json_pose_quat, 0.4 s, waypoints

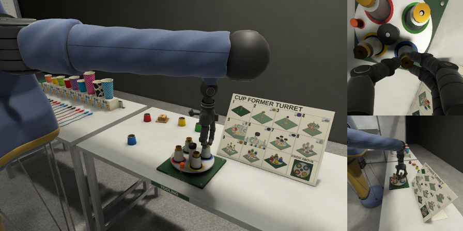R 663 -486 122, 1 1 -100, 98 20 1, 15, tips 0 -19 176, 15 18 177, -15 19 178. Base. Camera -248 -944 710, 75 53 -40, 57 -82 -2
{"arm": {"position": [0.663, -0.486, 0.122], "rotation": [0.001, -0.632, -0.775, -0.006], "gripper": 0.015, "thumb": [0.000, -0.019, 0.176], "index": [0.015, 0.018, 0.177], "middle": [-0.015, 0.019, 0.178]}, "base": [0.000, 0.000, 0.000]}

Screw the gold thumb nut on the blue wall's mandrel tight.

{"arm": {"rotation": [0.001, -0.636, -0.772, -0.005], "gripper": 0.027, "thumb": [0.000, -0.027, 0.176], "index": [0.015, 0.025, 0.177], "middle": [-0.015, 0.026, 0.178]}}
